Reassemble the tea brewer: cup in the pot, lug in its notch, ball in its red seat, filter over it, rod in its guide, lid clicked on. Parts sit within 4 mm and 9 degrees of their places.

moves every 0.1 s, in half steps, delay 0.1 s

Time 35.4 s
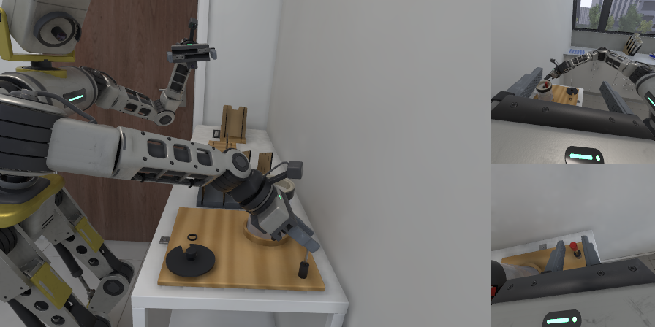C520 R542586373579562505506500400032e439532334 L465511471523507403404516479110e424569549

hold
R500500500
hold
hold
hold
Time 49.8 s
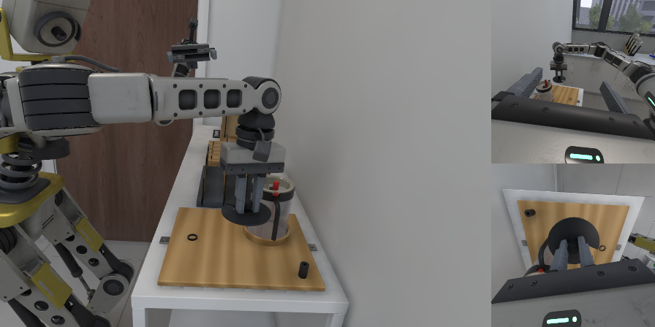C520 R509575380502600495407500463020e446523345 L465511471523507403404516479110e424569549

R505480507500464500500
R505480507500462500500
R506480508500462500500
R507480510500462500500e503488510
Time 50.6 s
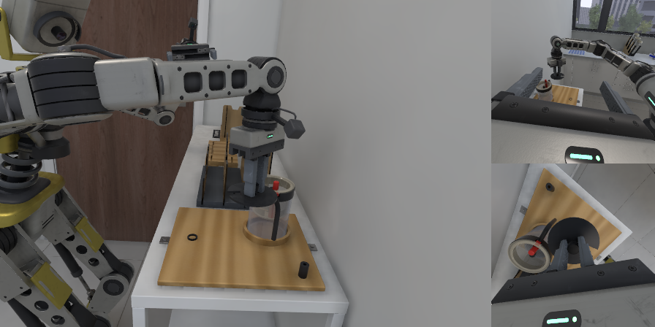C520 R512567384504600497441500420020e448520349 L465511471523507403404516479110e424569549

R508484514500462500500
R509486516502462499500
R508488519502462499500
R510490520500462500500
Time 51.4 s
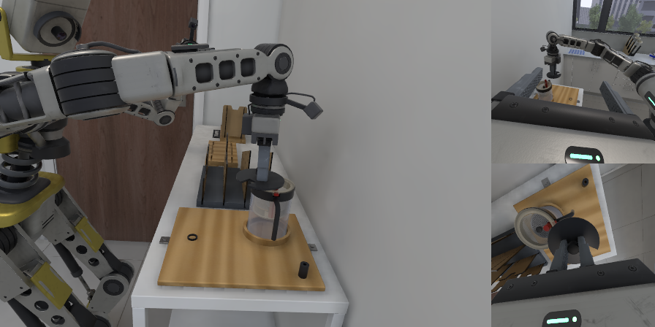C520 R515561391505600500493500400020e451519356 L465511471523507403404516479110e424569549

R510496520500462500500
R508496521500462500500
R508496521499462498500
R510496520499464498500
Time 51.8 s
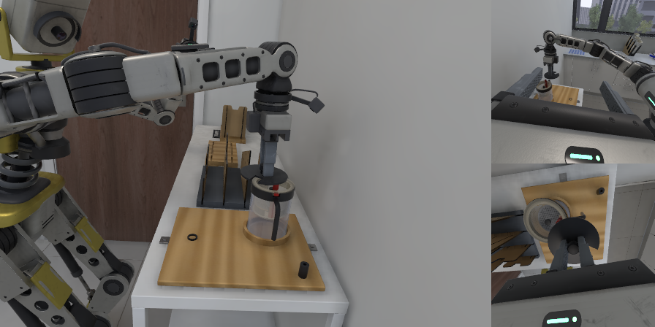C520 R517561395505600501521500402020e453520360 L465511471523507403404516479110e424569549

R510498520500464500500
R510498520500462500500
R509498523500464500500
R509500523500466500500
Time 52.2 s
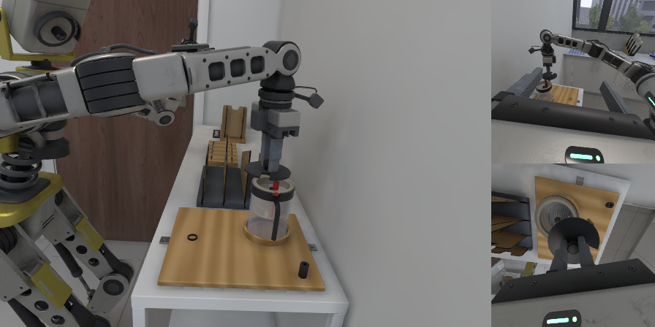C520 R519560400505600502548500412020e455520365 L465511471523507403404516479110e424569549

R509500523500472500500
R510500520500480500500
R507500517500488500500
R505502511500494500500
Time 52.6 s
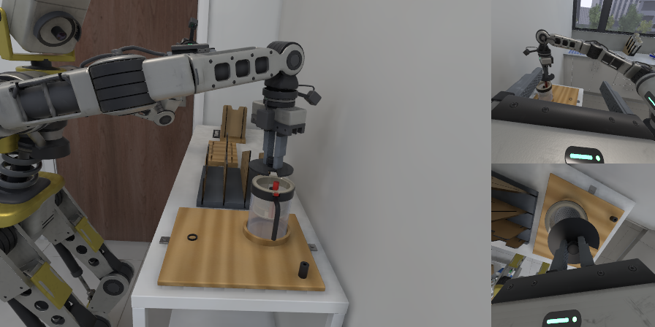C520 R521560405504600503565500424020e456520371 L465511471523507403404516479110e424569549

R503504505
R501506502
R500506500
R500504500
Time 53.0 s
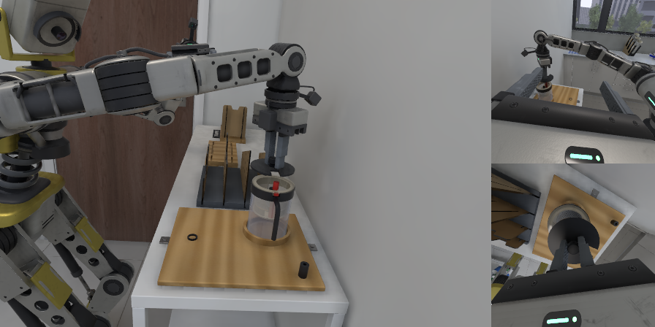C520 R522561406504600503567500426020e457521373 L465511471523507403404516479110e424569549

hold
hold
R506500508
R510502517
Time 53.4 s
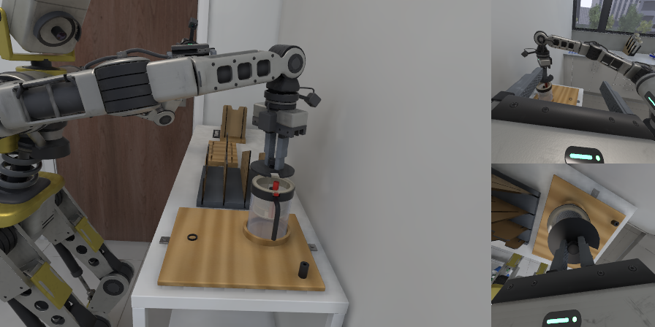C520 R522561406504600503567500426020e457521373 L465511471522507403404516479110e424569549

R512510523
R510518520
R505526511500502500500
R502530503
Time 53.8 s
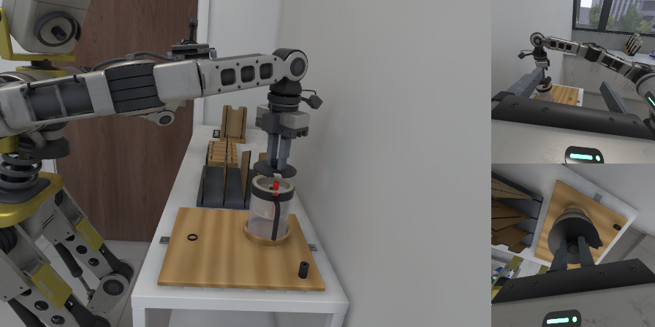C520 R524563410504600503567500426020e458522379 L465511471523507403404516479110e424569549

R502530499
R500526500
R500518500
R500512500
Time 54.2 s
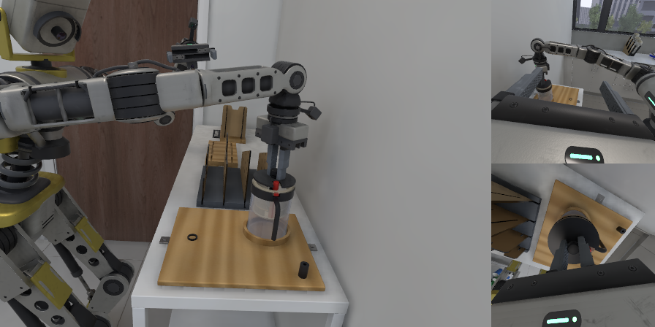C520 R525569411504600503566500425020e459525378 L465511471522507403404516479110e424569549

hold
hold
hold
hold
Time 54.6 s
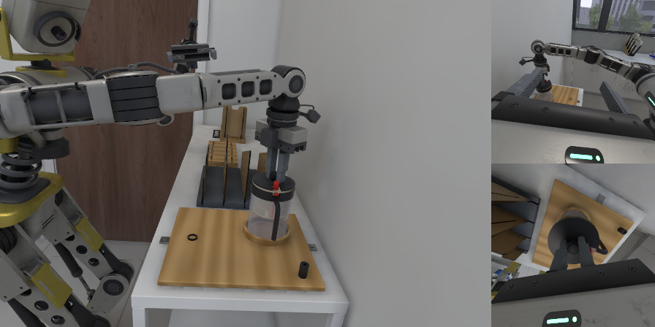C520 R525571411504600503566500425020e459526377 L465511471523507403404516479110e424569549

hold
hold
hold
hold
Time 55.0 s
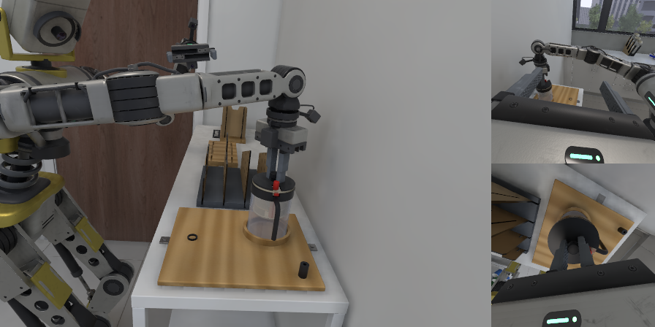C520 R525571411504600503566500425020e459526377 L465511471523507403404516479110e424569549

hold
hold
hold
hold
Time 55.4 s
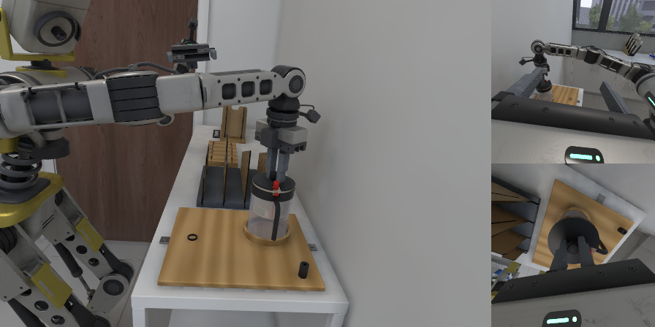C520 R525571411504600503566500425020e459526377 L465511471523507403404516479110e424569549

hold
R500508500
R500514500
R500522500
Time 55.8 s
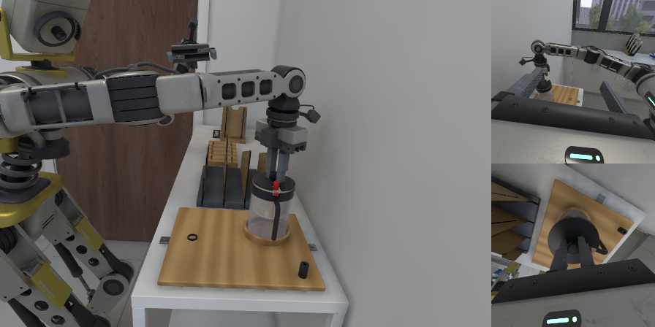C520 R525571411504600503566500425020e459526377 L465511471522507403404516479110e424569549

R500530500
R500536500
R500540500
hold
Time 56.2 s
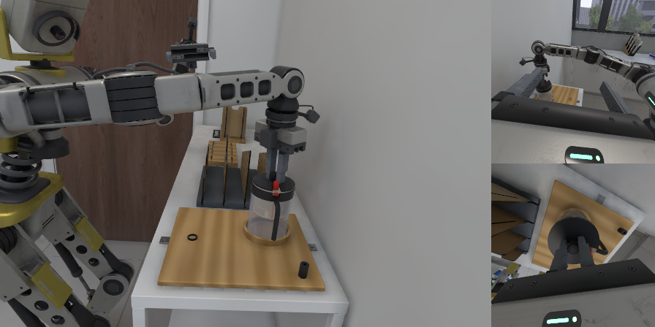C520 R525571411505600504566499425020e459526376 L465511471522507403404516479110e424569549

R500538500
R500530500
R500520500
R500512500
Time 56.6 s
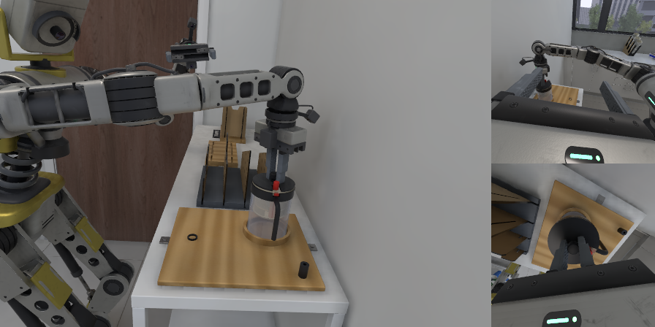C520 R525571411505600504566499425020e459526376 L465511471523507403404516479110e424569549

R500504500
R500498500
R500492500
R500490500
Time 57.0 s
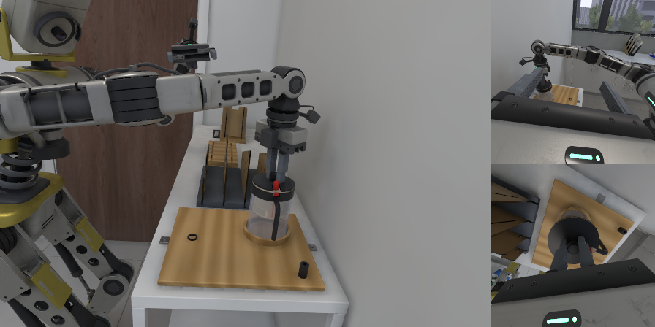C520 R525571411504600503566500425020e459526377 L465511471523507403404516479110e424569549

hold
R500496500
hold
hold
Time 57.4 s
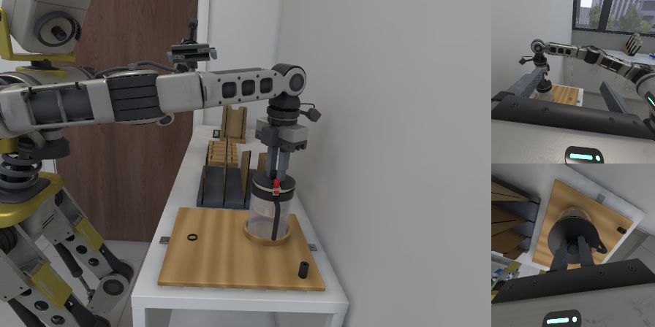C520 R525570411504600503566500425020e459526378 L465511471523507403404516479110e424569549

hold
hold
R498502501
R498506501
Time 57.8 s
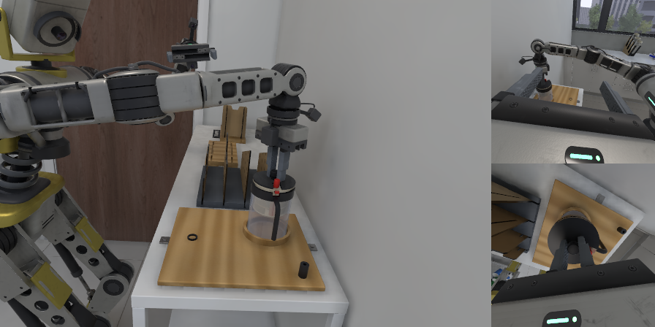C520 R525570411504600503566500425020e459526378 L465511471522507403404516479110e424569549

R500508500
R502508499500500500514
hold
hold
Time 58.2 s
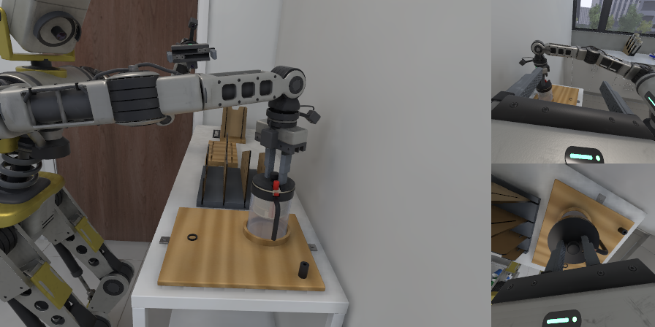C520 R525571411504600503566500425034e459526377 L465511471522507403404516479110e424569549

hold
hold
R499492498
R496480498
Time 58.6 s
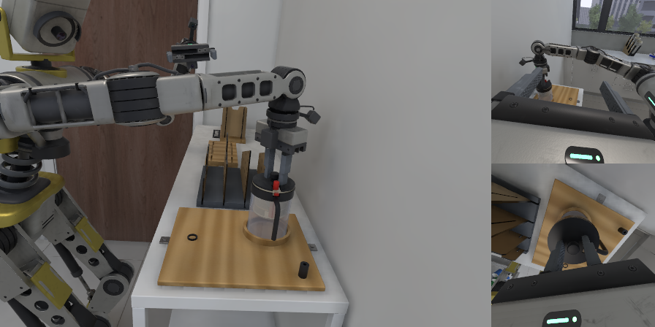C520 R525571411504600503566500425034e459526377 L465511471522507403404516479110e424569549

R489462495
R480452492500500500540
R461444486500500500540
R443442479500500500540
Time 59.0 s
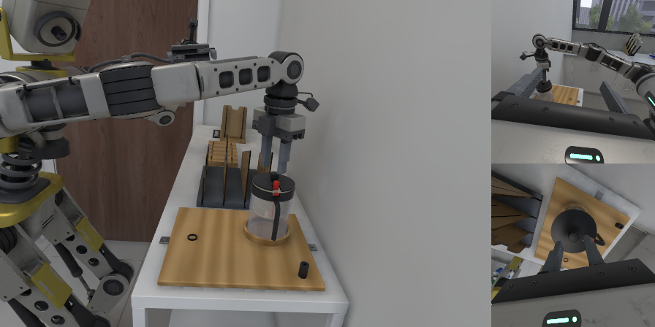C520 R521563409504600503566500425055e458523375 L465511471522507403404516479110e424569549

R437442477500500500540e472464434
R438448478e472470444
R451460483e477476460
R466472487
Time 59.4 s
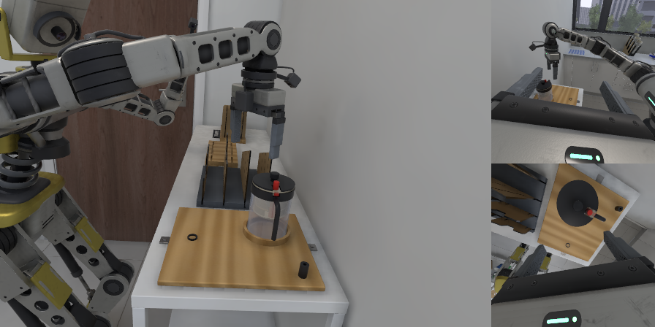C520 R508551405504600503566500425110e452516361 L465511471522507403404516479110e424569549

R481484494
R490490497
hold
hold
